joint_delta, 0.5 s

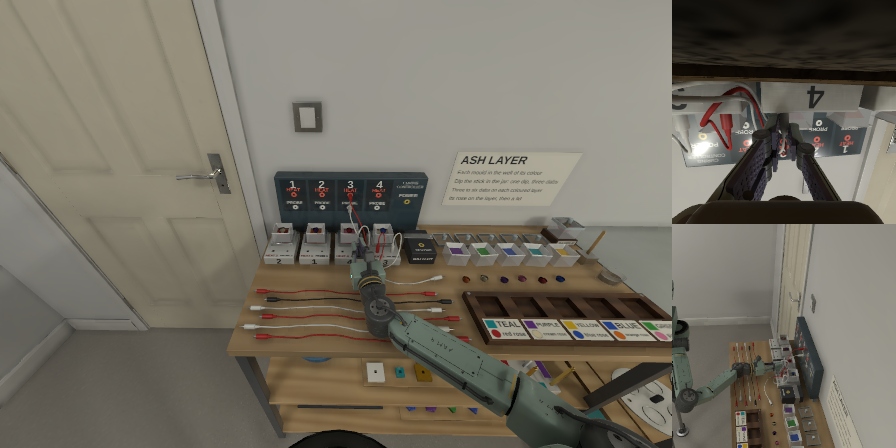R joints 85 78 -111 131 -28 -42 -83, 785 -57 863, 99 14 -3, -14 99 -2, 10. Torso joints 599. Base. Camera 242 2 1344, 81 1 -59, 2 -100 0

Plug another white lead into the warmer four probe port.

R497499494495503502500490 T499 B500500500
